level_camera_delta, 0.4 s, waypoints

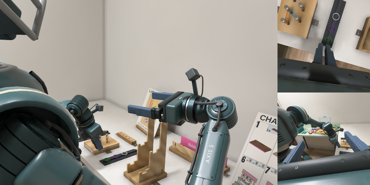R 24 190 631, -82 7 56, 56 -9 83, 110. L -146 457 878, 30 91 28, 69 0 -73, 8. Base. Camera 530, 1 25 97, 100 -3 0

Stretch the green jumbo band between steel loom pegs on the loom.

R500500500 L527542517500501500501 B500500500
